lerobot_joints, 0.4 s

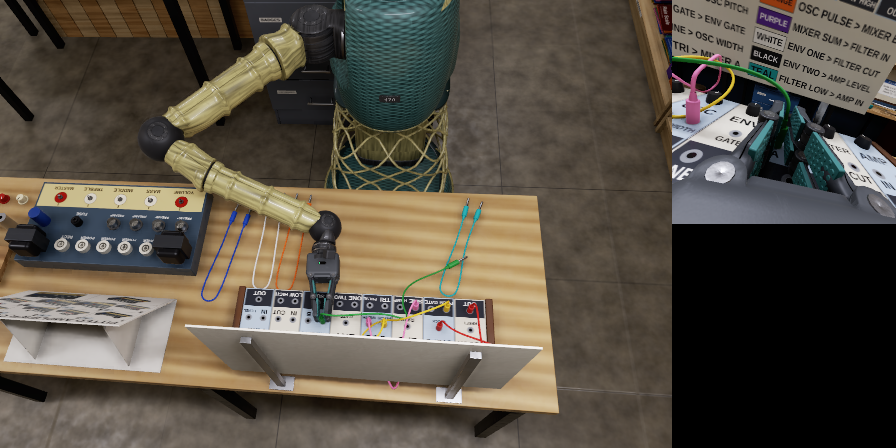R joints 92 48 70 120 -14 71 108, 837 -139 924, 100 6 -1, 6 -100 0, 12. Torso joints 525. Base. Camera 1233 19 2160, -46 -10 -88, -8 99 -7
{"j1.pos": 91.8, "j2.pos": 47.5, "j3.pos": 69.7, "j4.pos": 120.4, "j5.pos": -14.0, "j6.pos": 71.3, "j7.pos": 107.9, "grip.pos": 11, "t1.pos": 524.9, "forward.pos": 0.0, "left.pos": 0.0, "turn_left.pos": 0.0}

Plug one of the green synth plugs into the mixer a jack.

{"j1.pos": 91.9, "j2.pos": 47.6, "j3.pos": 69.6, "j4.pos": 120.5, "j5.pos": -13.8, "j6.pos": 71.3, "j7.pos": 107.9, "grip.pos": 24, "t1.pos": 524.1, "forward.pos": 0.0, "left.pos": 0.0, "turn_left.pos": 0.0}
